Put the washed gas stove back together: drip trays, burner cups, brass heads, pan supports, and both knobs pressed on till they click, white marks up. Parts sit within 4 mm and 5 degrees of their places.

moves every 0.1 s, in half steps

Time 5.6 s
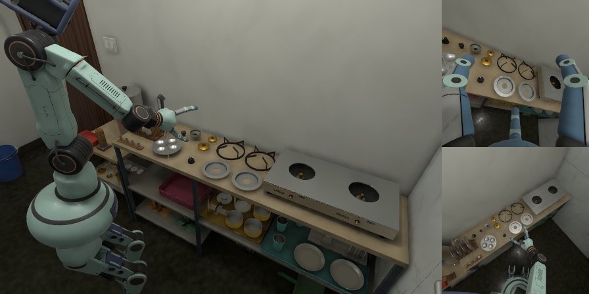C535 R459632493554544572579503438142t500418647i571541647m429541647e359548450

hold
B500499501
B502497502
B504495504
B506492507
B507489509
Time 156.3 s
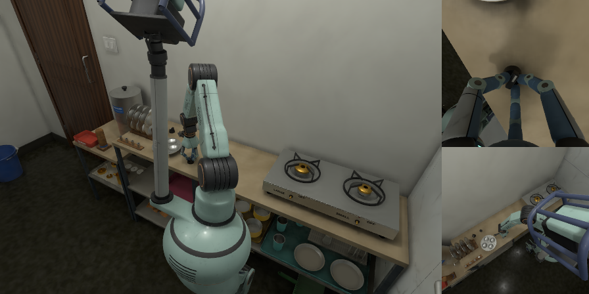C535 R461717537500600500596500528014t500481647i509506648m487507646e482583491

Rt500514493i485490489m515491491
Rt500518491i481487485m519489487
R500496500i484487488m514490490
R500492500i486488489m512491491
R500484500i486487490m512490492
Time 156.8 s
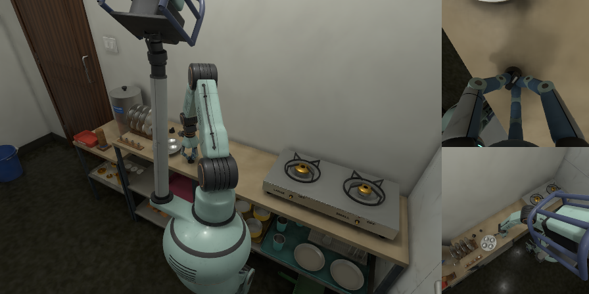C535 R461716537500600500596500528007t500483646i505506645m493506644e482582491

R500476500
R500472500
R500474500
R500480500i487486489m512490491
hold
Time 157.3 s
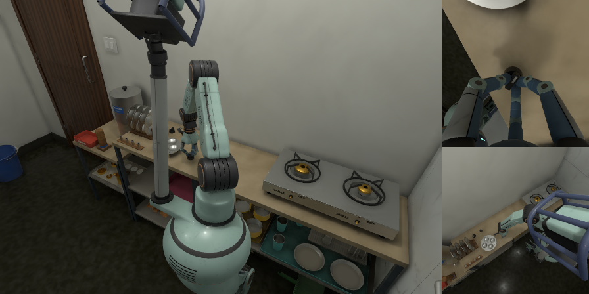C535 R461709537500600500596500527006t500483646i505506645m493505644e483578488

hold
hold
R504478496i488485489m511489491
R513456491498498502500
R537450472492498503500
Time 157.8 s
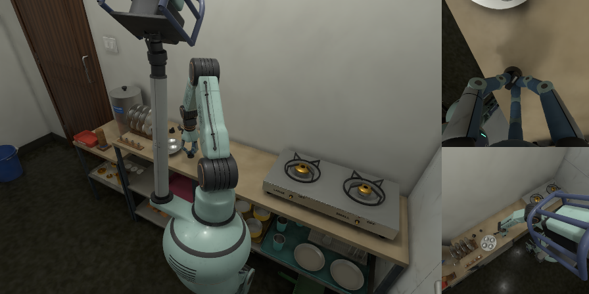C535 R462705536500600499596501528006t500483646i505505645m493505644e484575485

R561454453484498504500
R576458440481498508500
R582466435481500510500i489485489m510489492
R585472433479504512500
R585478433480506516500
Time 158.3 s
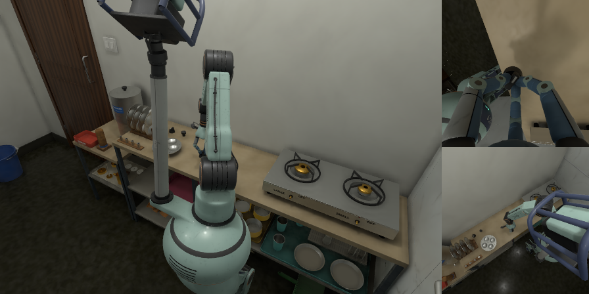C535 R481694520491598484595513527006t500483646i505505645m493505644e498565475

R587486432480510518500
R589490430480514520500t500518491i490484490
R591494430484518524500
R593496430487522526500
R593498428489528527500
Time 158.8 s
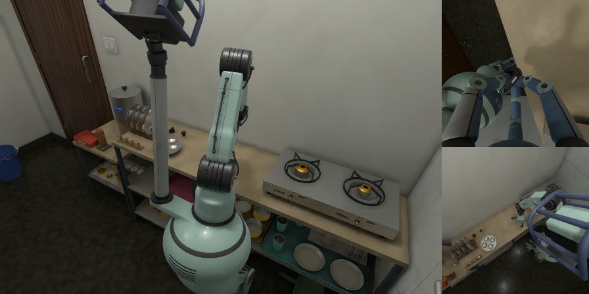C535 R505691500467590473592537509006t500483646i505505645m493505644e513563468

R591502426493532529500
R591504426499538530500i491484490m509489492
R589502426503542530500
R589502424509546529500
R585504425515548527500t500518490m508489493
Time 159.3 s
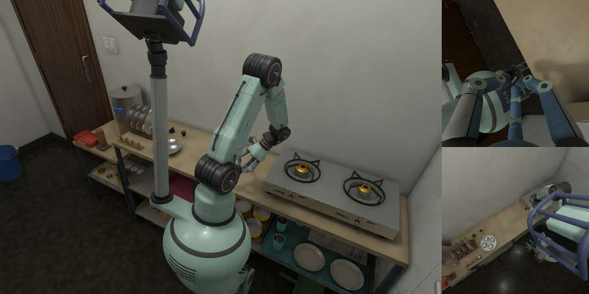C535 R527690481435576494575563479006t500483646i505505645m493505644e535566460

R581504425518548522500
R579504427522548518500
R575504432525548511500
R573502432529548507500
R573502430532548503500t500519490i492484491m507489494
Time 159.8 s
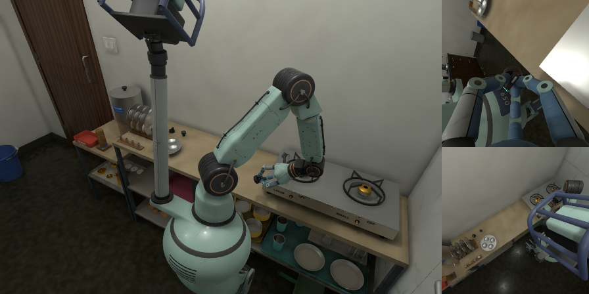C535 R548690464432560542551580467006t500483646i505505645m493505644e557572440

R573502430534548496500
R571502430533546490500
R573502430535544484500
R573504430534540476500
R575508430531538471500
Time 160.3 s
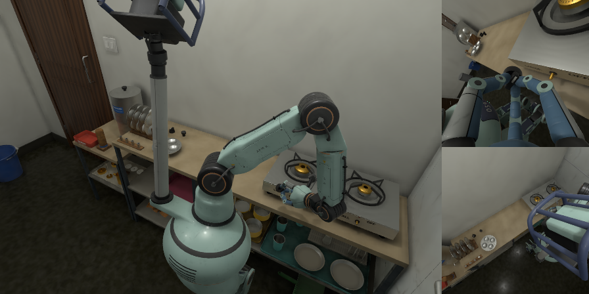C535 R570690446466544583547584474006t500483646i505505645m492505644e567581412

R577512430529536467500
R581514429526534463500
R579518429522530457500
R579524431519528454500
R577528434515524452500
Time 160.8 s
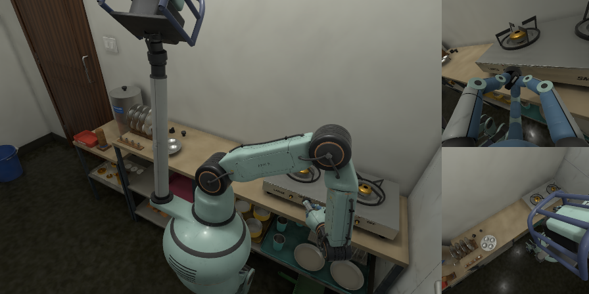C535 R592694427507527596569568476006t500483646i505505645m492505644e572595389

R577532434511522451500i493484491m506489494
R578534436507522449500
R578536438504522445500
R576538440500520444500
R572540442496518446500
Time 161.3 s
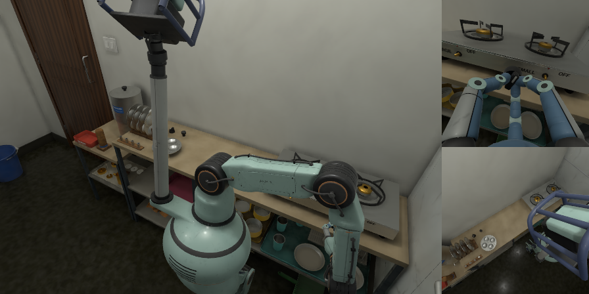C535 R614703408535510593588530463006t500483646i505505645m492505644e575615375

R565536451495514452500
R554532460495512456500
R539522472495508468500t500520489m505488494
R526516483496506480500
R514508495497504490500
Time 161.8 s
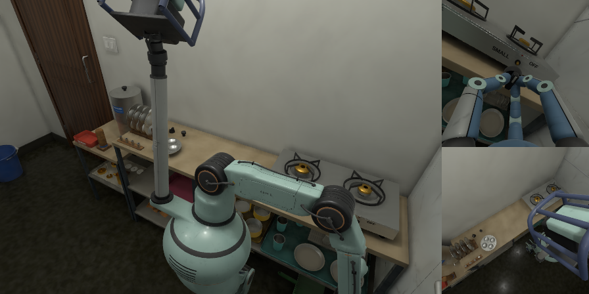C535 R627710397546500589589498454006t500483646i505505645m492504644e576631371

R504502500500502496500
hold
R500500502
hold
hold
hold
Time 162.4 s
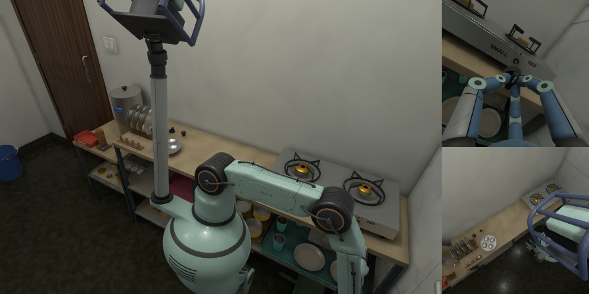C535 R628710397546499589588496454006t500483646i505505645m492504644e576632371

R512498519
R524496540
R532494553
R532492551500502500500
R524496538i493485492m504488495
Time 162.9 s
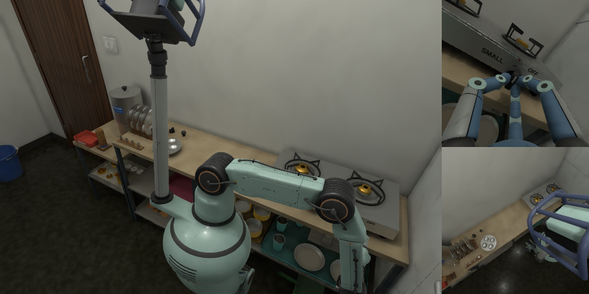C535 R634709408547500588588496453006t500483646i505505645m492504644e580630378

R515500525
R510500515
R507498511
R507498511
R507500511
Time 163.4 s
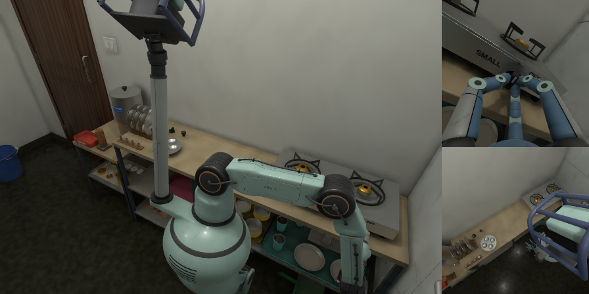C535 R637709412547500588588496453007t500483646i505505645m492504645e581630382

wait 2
R500500500
hold
R500500502
R503500506
R507500511
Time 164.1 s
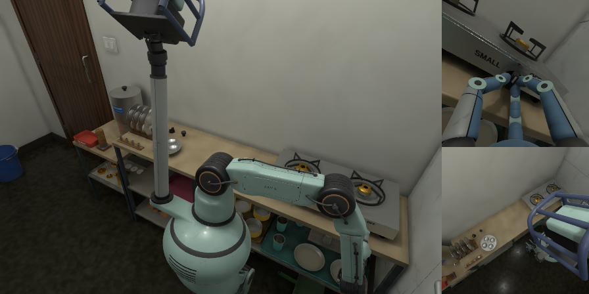C535 R638709413547500588588496453007t500483646i505505645m492504645e582630383

R510500517
R512500521
R517500528
R520500534t500517493i485489489m515492490
R519500532
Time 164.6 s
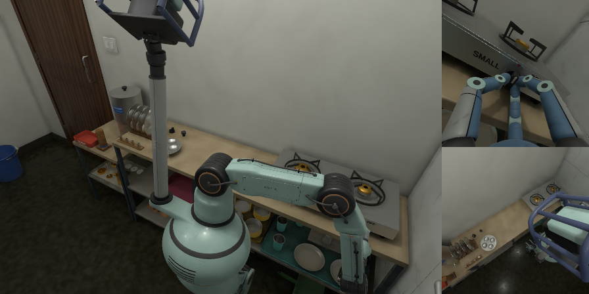C535 R638709414547499588588496453006t500482645i505505644m492504644e582630384

hold
hold
R514500521
R507500511
R502500502
